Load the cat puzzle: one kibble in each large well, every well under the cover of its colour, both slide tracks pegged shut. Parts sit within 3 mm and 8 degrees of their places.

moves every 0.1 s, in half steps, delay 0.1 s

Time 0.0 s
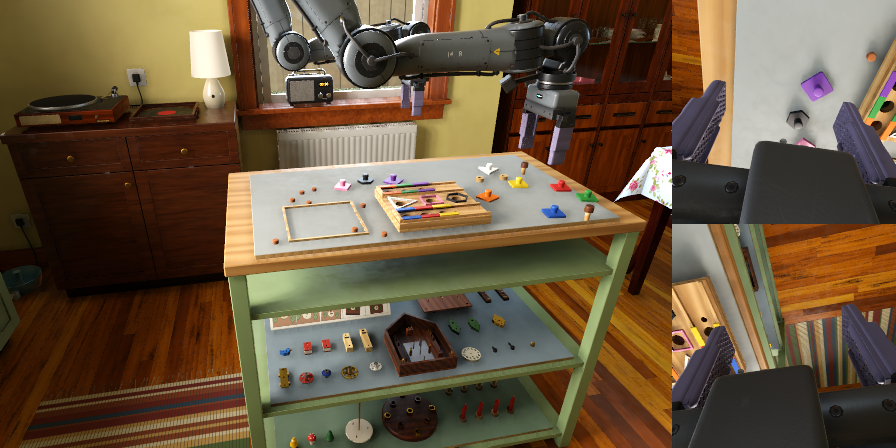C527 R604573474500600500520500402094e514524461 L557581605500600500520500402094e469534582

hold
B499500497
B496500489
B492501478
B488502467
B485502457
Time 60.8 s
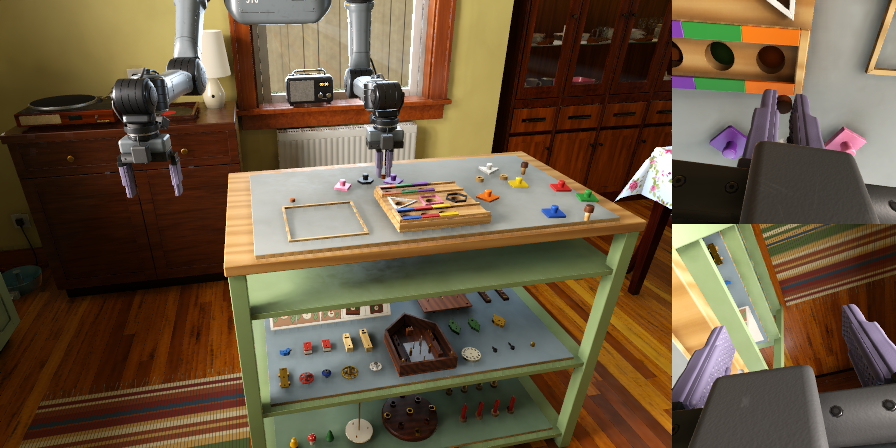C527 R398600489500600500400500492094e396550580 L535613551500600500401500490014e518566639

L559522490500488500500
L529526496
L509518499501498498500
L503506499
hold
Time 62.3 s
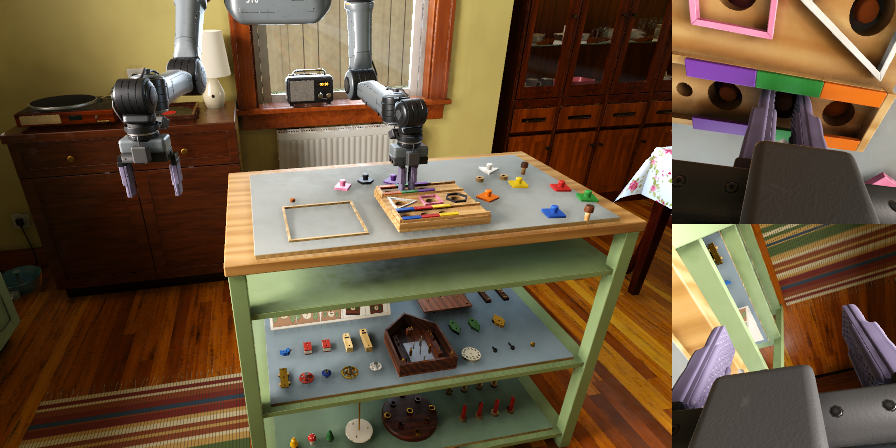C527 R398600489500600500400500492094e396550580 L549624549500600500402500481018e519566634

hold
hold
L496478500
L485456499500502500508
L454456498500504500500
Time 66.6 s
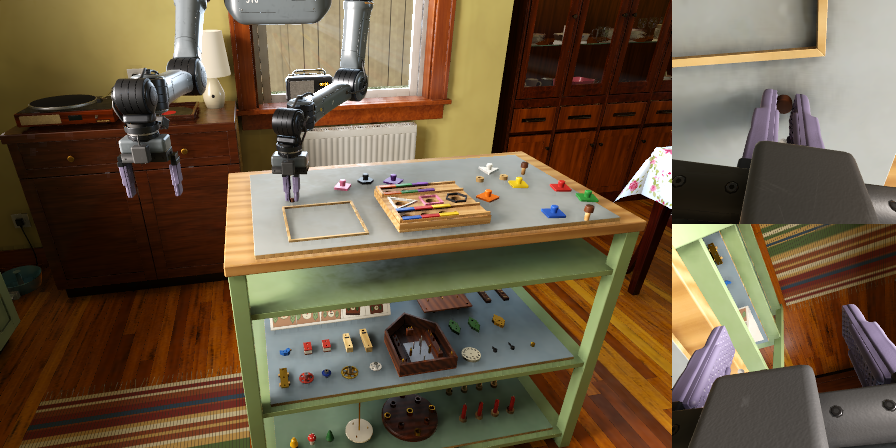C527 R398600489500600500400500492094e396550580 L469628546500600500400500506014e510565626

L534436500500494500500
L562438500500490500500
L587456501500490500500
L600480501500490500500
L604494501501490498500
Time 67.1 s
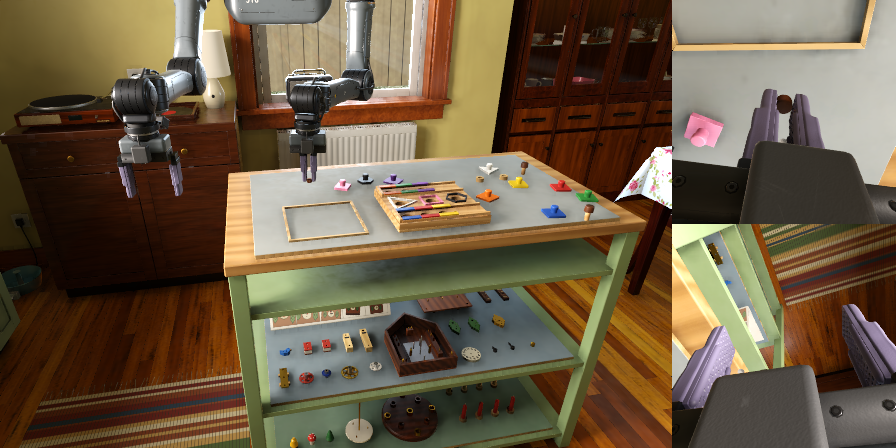C527 R398600489500600500400500492094e396550580 L484614546500600499400500499014e516565630

L607500500501490498500
L607500500500488500500
L607500500500488500500
L605502499500490500500
L605502499501490498500
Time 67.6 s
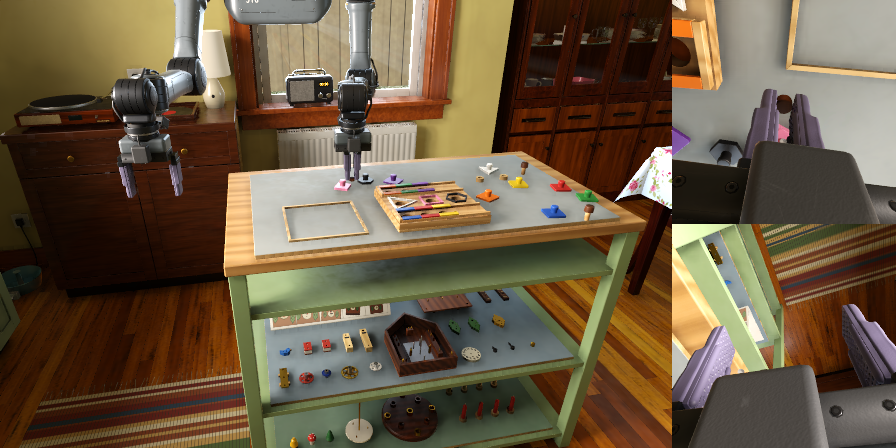C527 R398600489500600500400500492094e396550580 L513613546499600500401499488014e519566636

L603508500501490498500
L594514499501492498500
L564522501500494500500
L532528499498496499500
L511520500
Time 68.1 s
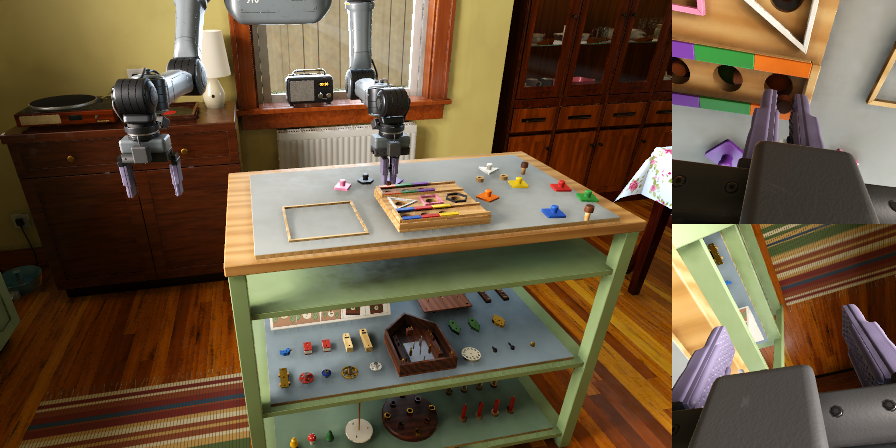C527 R398600489500600500400500492094e396550580 L536617546499600500402499481014e519566635

L502506501501498498500
hold
L500500500500500500500
hold
hold
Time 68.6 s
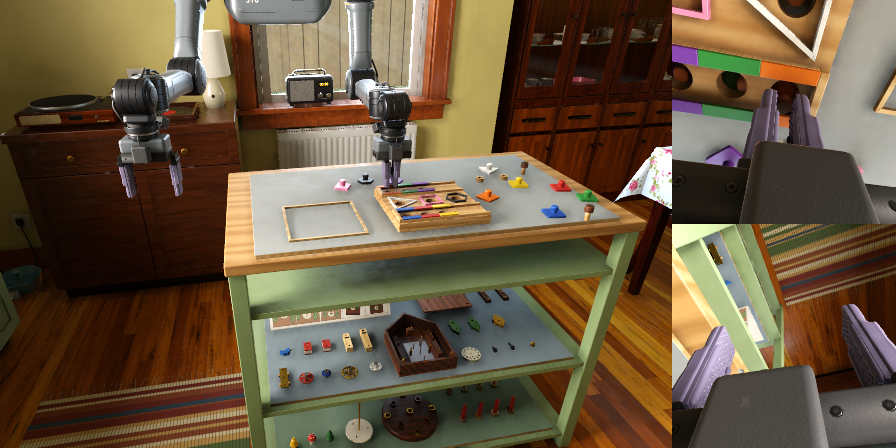C527 R398600489500600500400500492094e396550580 L537619546500600500402500480014e519566635

L500512500
L498522499
L498524499
L500518500500500500504
L500510500
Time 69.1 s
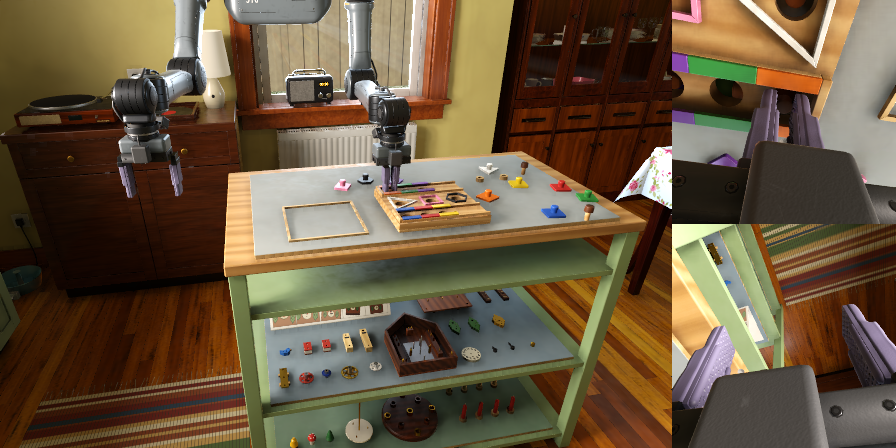C527 R398600489500600500400500492094e396550580 L537623546500600500402500480014e519566635

hold
hold
hold
hold
hold
L502476501500504500500
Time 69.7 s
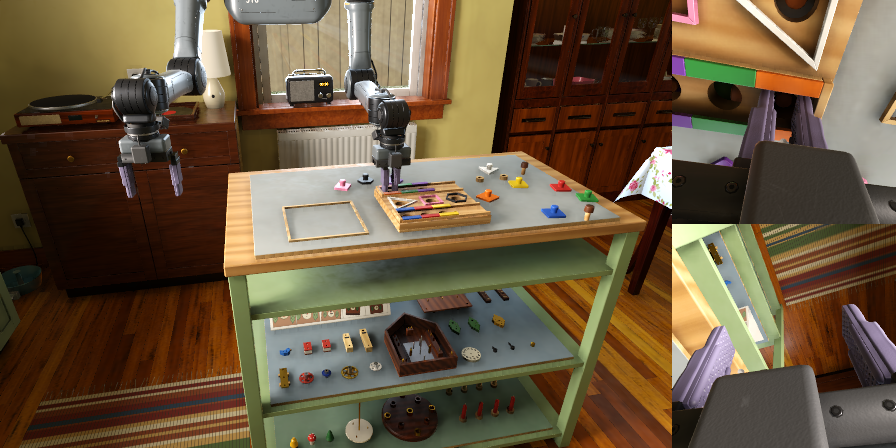C527 R398600489500600500400500492094e396550580 L537624546500600500402500480018e519566635

L509452504500510500516
L537446516500520500500
L564452528500530500500
L580470537500534500500
L588486540500536500500
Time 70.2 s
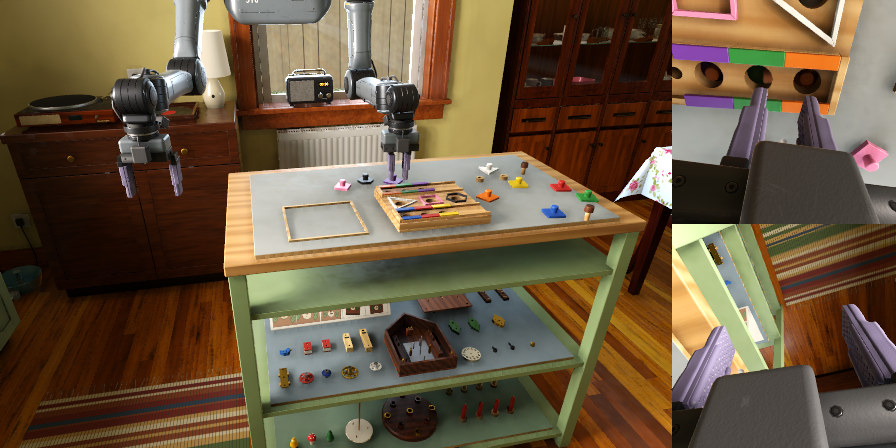C527 R398600489500600500400500492094e396550580 L544613550500600500400500495034e519566636

L591496541500536500500
L592498539500536500500
L591500541501536498500
L591500541501534498500
L591500541501534498500
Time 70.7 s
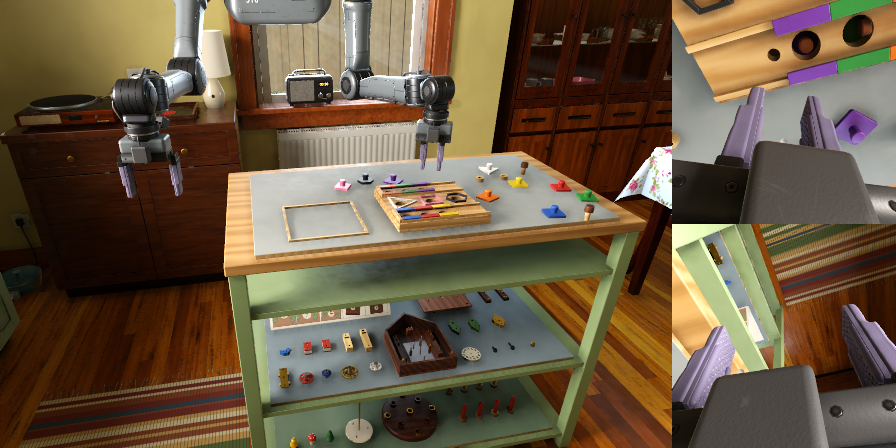C527 R398600489500600500400500492094e396550580 L569611561500600500404500529034e517566634

L591500541500536500500
L593500542500536500500
L593500542501536498500
L591500541501536498500
L591498541501534498500
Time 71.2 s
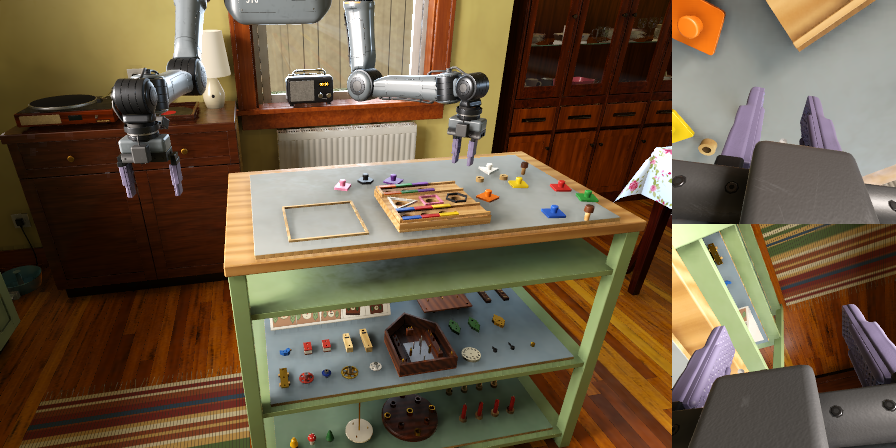C527 R398600489500600500400500492094e396550580 L594612572499600500419500559034e524565627

L591498541500534500500
L591500541500536500500
L591500541501536498500
L591498541501534498500
L593500542500534500500
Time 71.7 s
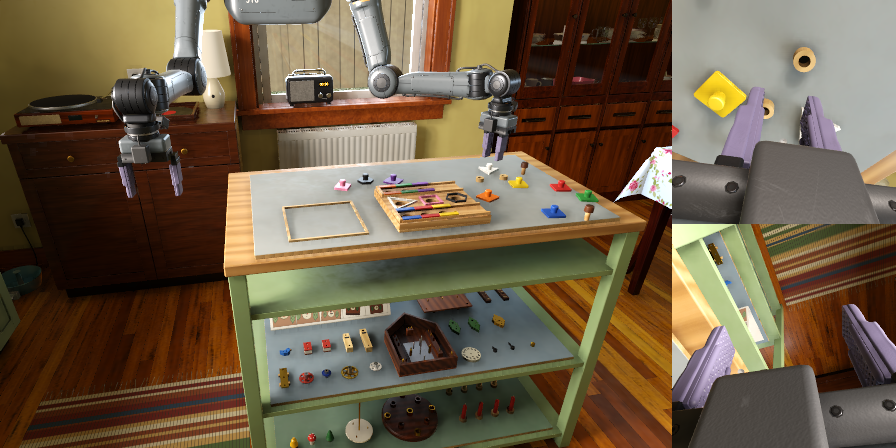C527 R398600489500600500400500492094e396550580 L619612583500600500443500582034e540561623

L591500541500534500500
L590504540499534497500
L582512537499532497500
L558518528500526500500
L533520515500516500500
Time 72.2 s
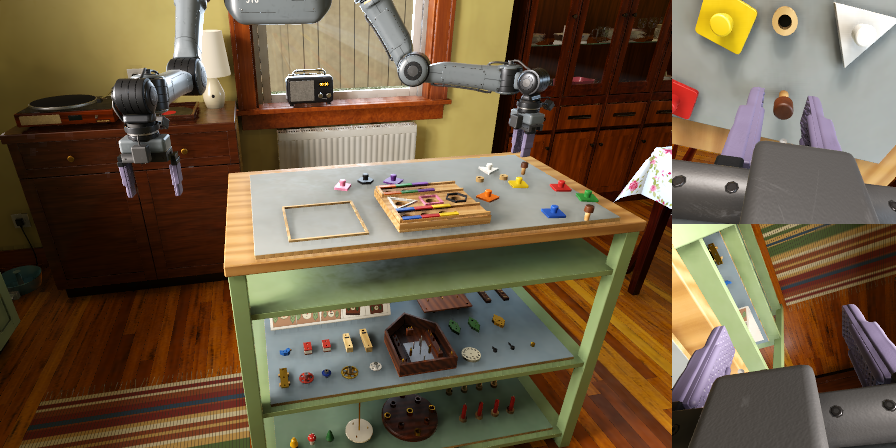C527 R398600489500600500400500492094e396550580 L644613594500600500472500596034e563552626

L513516505501508498500
hold
hold
L500500500
L500504500
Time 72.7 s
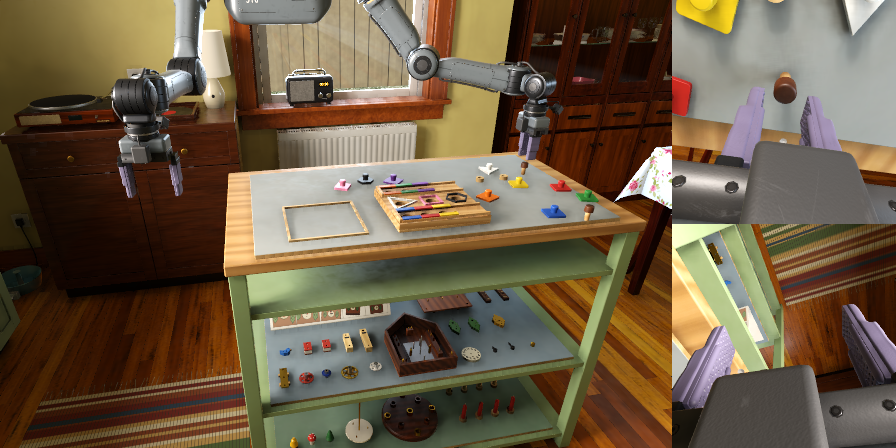C527 R398600489500600500400500492094e396550580 L649616596500600500480500598034e568548628

L499518502
L497532501
L497532501
L500524500
L502512501
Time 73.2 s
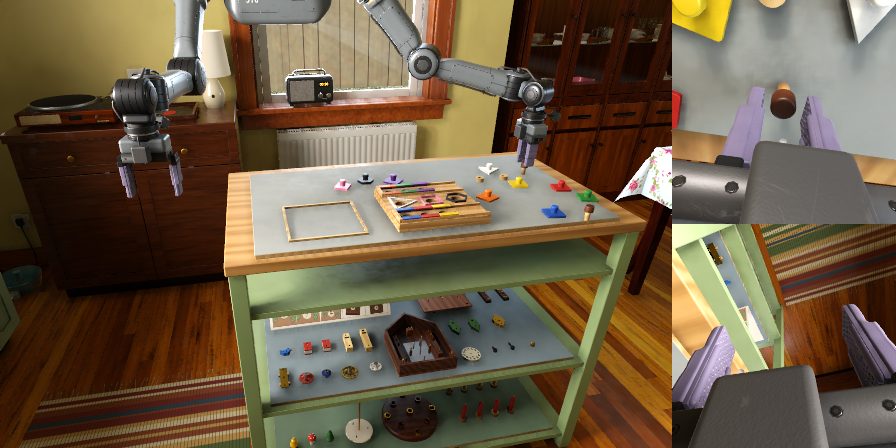C527 R398600489500600500400500492094e396550580 L648622596500600500480500598034e569548629

L500504500
hold
L500500500499500502485
hold
hold
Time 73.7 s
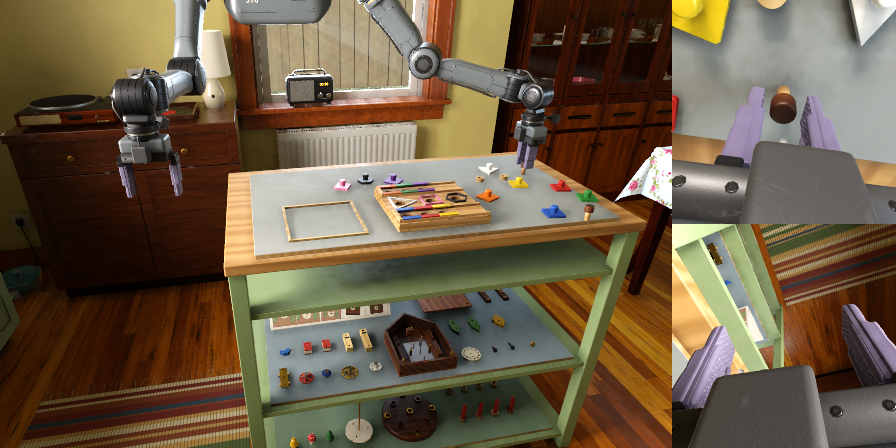C527 R398600489500600500400500492094e396550580 L648623597500600500480500598034e570547629

hold
hold
hold
L498500499500500500497
hold
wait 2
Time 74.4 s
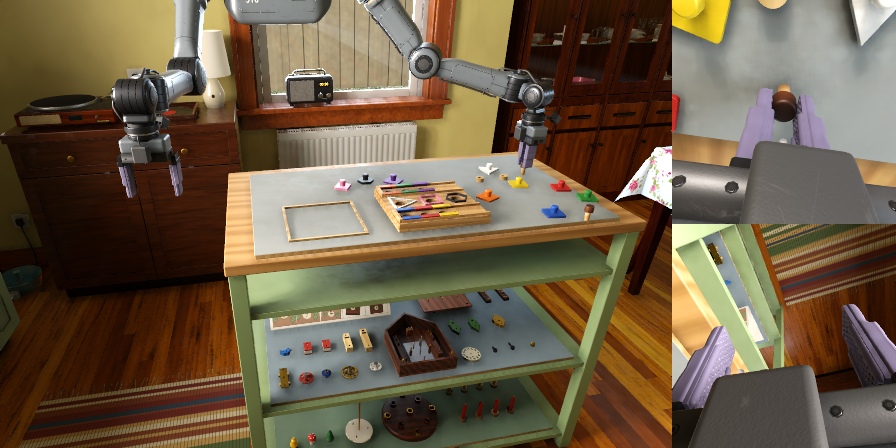C527 R398600489500600500400500492094e396550580 L648623596500600500480500598020e570547629

L500474500
L496448499e476514489
L477432487
L448430474
L425450465
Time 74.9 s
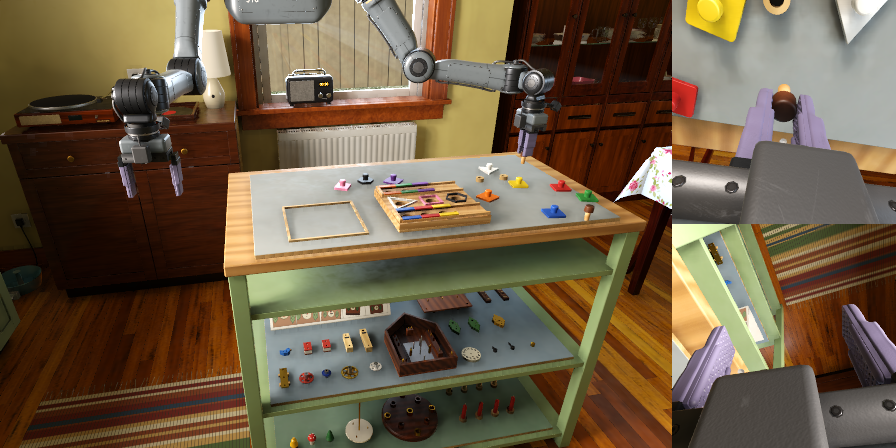C527 R398600489500600500400500492094e396550580 L645611595500600500480500598020e565550626

L411474458
L402490454
L401498452
L401502452
L402502454
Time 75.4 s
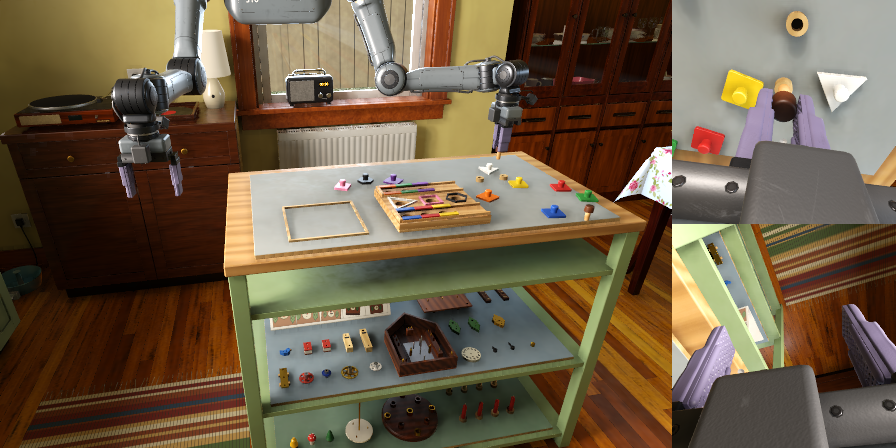C527 R398600489500600500400500492094e396550580 L620606583500600500480500598020e543559619

L402502454
L404502453
L403500452
L402500454
L404500455
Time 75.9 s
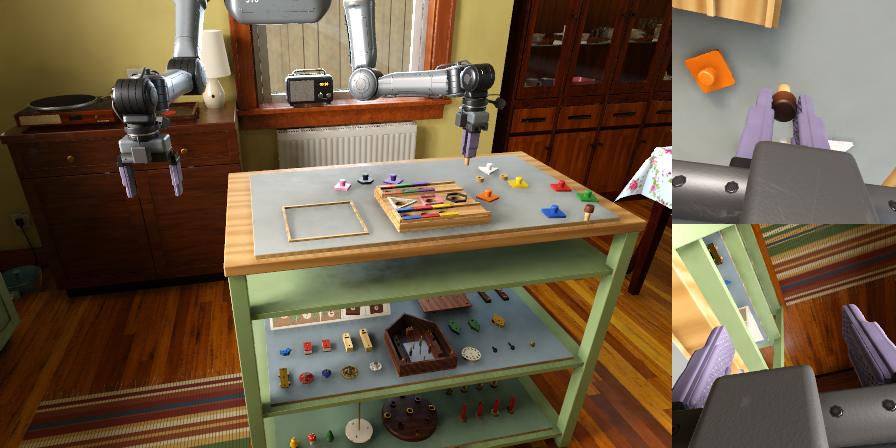C527 R398600489500600500400500492094e396550580 L593606570500600500480500598020e523563619

L404500455
L404500453
L404502453
L404502453
L404504455
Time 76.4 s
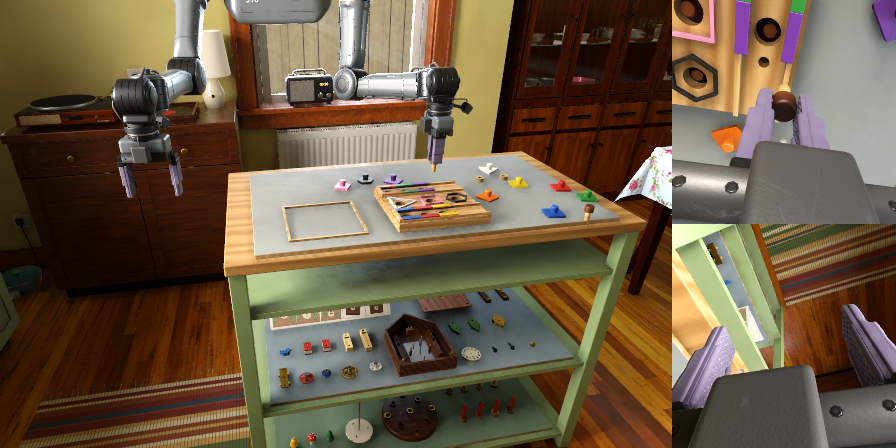C527 R398600489500600500400500492094e396550580 L566606558500600500480500598020e512564623

L406510456
L415518459
L448530474
L478536490
L496524499
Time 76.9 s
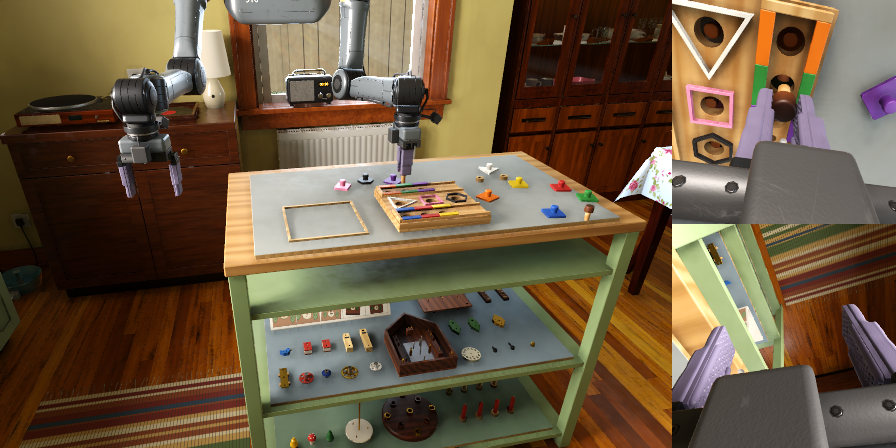C527 R398600489500600500400500492094e396550580 L546611548500600500480500598020e510565627

hold
hold
hold
L507506503
L512514502
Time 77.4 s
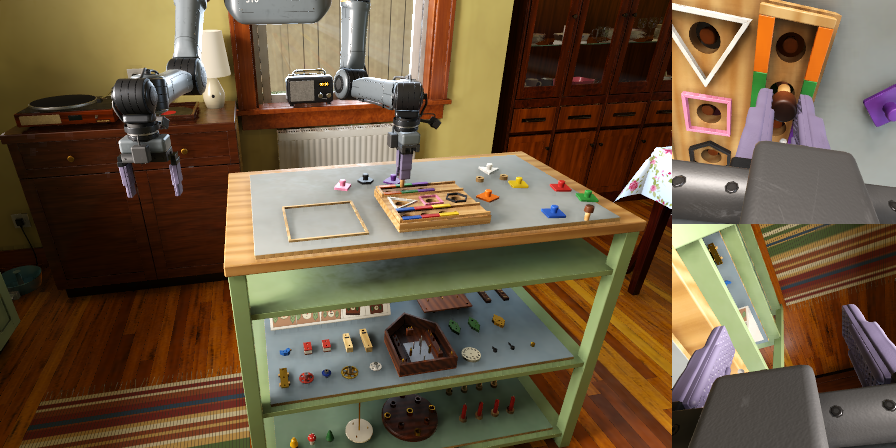C527 R398600489500600500400500492094e396550580 L546613548499600500480500598020e511565628

L510516502
L504514500
L500512500
L500508500
L504502501
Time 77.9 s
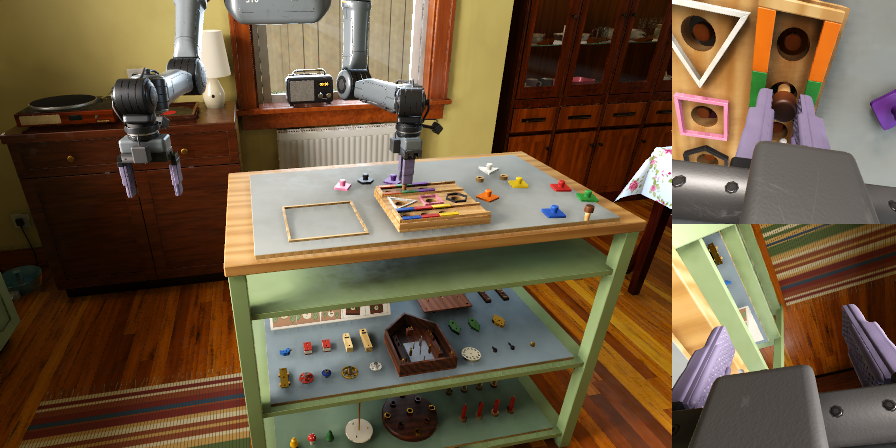C527 R398600489500600500400500492094e396550580 L547617548499600500480500598020e514565629

L506500502
L507502503
L508502501
L508502501
L507502503
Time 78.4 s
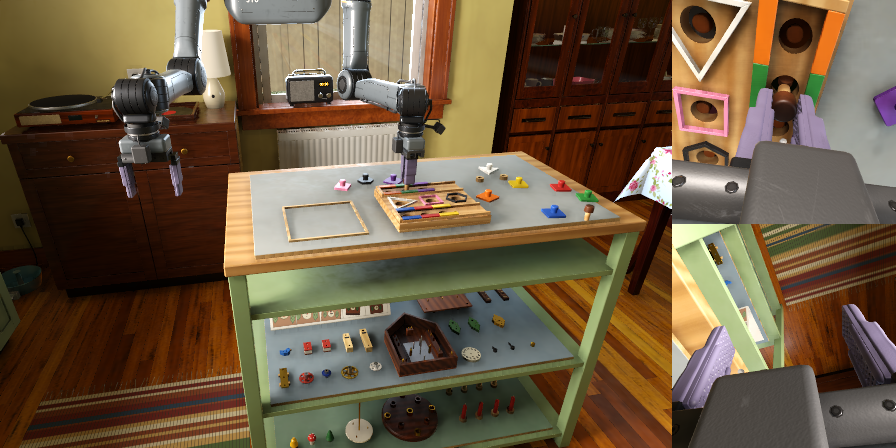C527 R398600489500600500400500492094e396550580 L549617548499600500480500598020e514565628

L507504503
L507502503
L504498501
L500494500
L500490500
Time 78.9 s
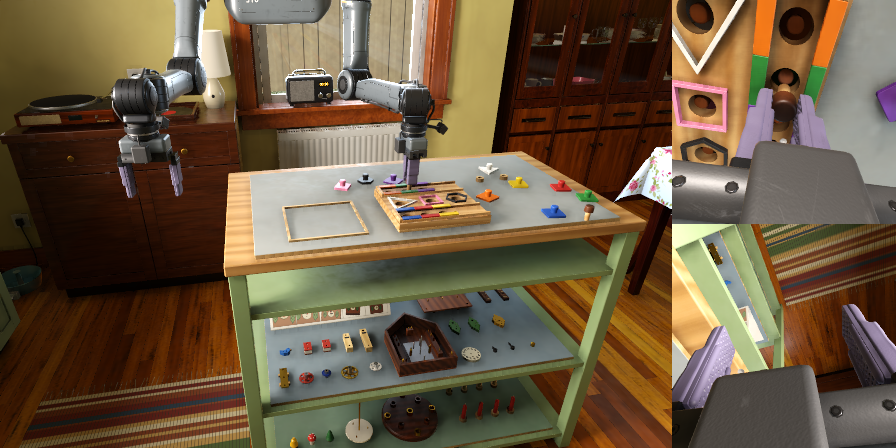C527 R398600489500600500400500492094e396550580 L551617549499600500480500598020e514565628

L496486499
L481484495
L466484494
L474490496
L492496499
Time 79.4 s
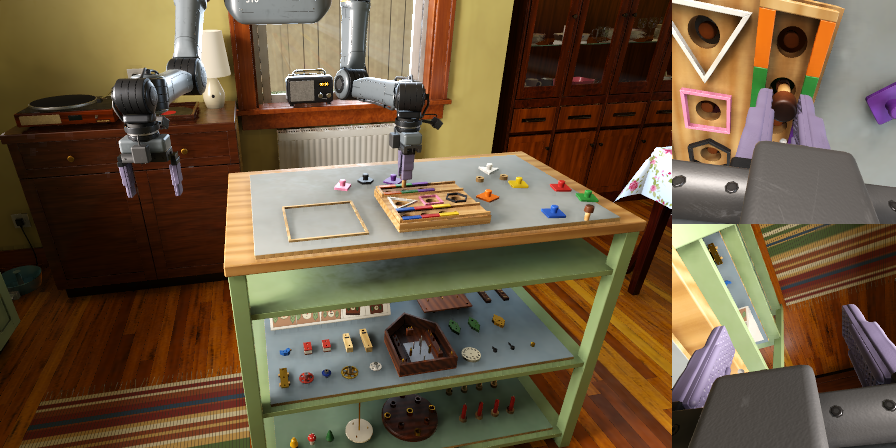C527 R398600489500600500400500492094e396550580 L546613548500600500480500598020e512565628

hold
hold
L502480494
L512462485
L535464460
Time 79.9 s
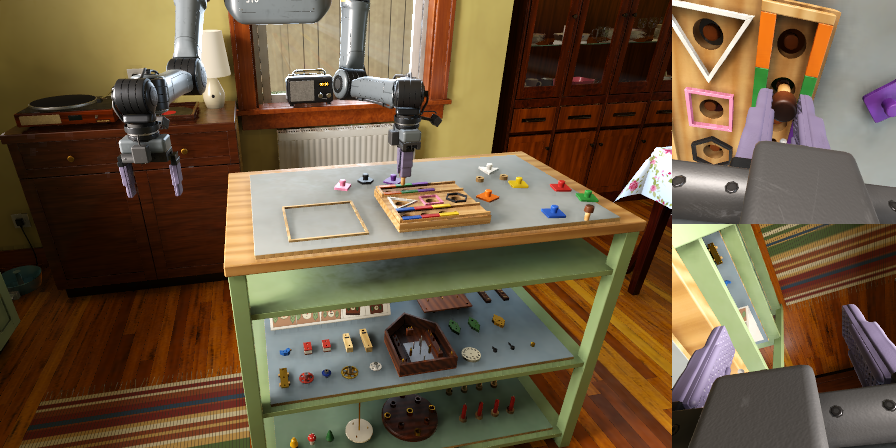C527 R398600489500600500400500492094e396550580 L546610547499600500480500598020e511565627

L554480437
L561500429
L553518439
L531530464
L511534487
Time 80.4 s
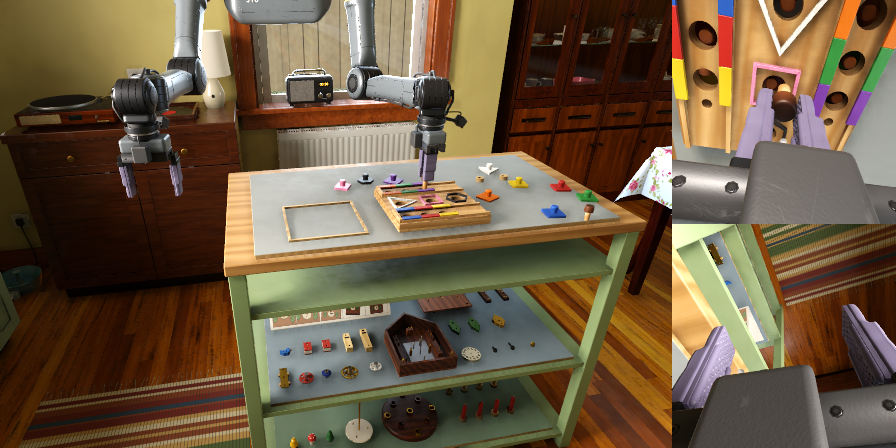C527 R398600489500600500400500492094e396550580 L560609532499600500480500598020e522561612

L501524498
hold
L501500498500500500500
L500500500
L502502501
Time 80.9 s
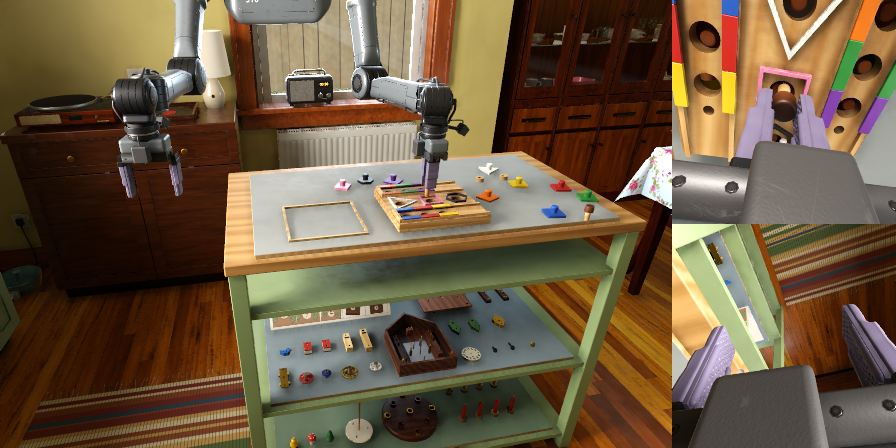C527 R398600489500600500400500492094e396550580 L560613531499600500480500598020e525561611

L513512499
L526522495
L519522494
L507516498
L497512501
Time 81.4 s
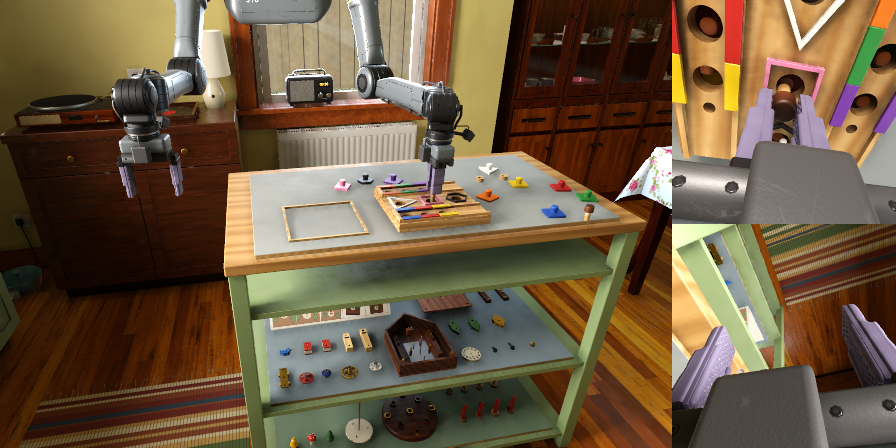C527 R398600489500600500400500492094e396550580 L564617530499600500480500598020e529560610

hold
L499502502
hold
L499502504
hold
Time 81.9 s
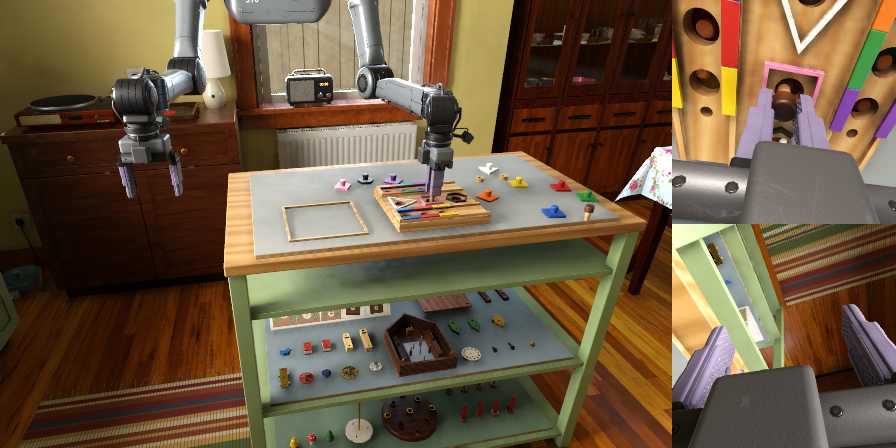C527 R398600489500600500400500492094e396550580 L564618530499600500480500598020e529560611

L498502506
hold
L499498504
L499494502
L500490500
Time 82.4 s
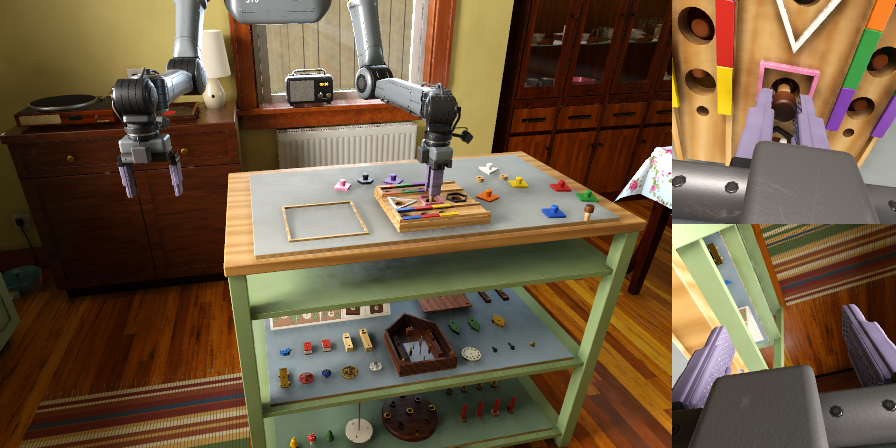C527 R398600489500600500400500492094e396550580 L563618531499600500480500598020e529561612

L496486499
L486480497
L478478496
L484484498
hold
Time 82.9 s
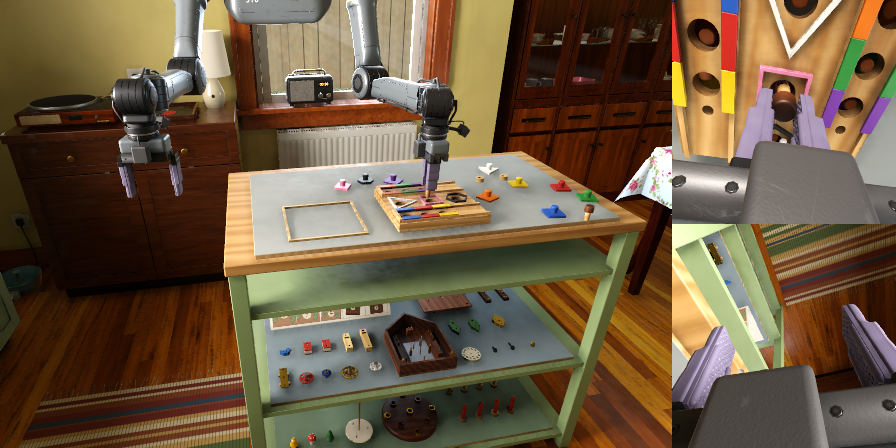C527 R398600489500600500400500492094e396550580 L560613531499600500480500598020e526561611

hold
hold
L502480494
L506462485
L513464454
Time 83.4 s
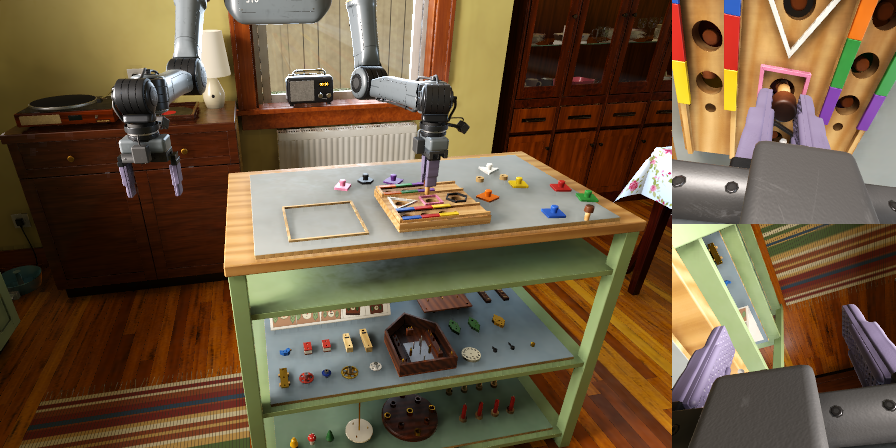C527 R398600489500600500400500492094e396550580 L560610530499600500480500598020e525561611

L521480429
L524500419
L521520429
L511532459
L505532487
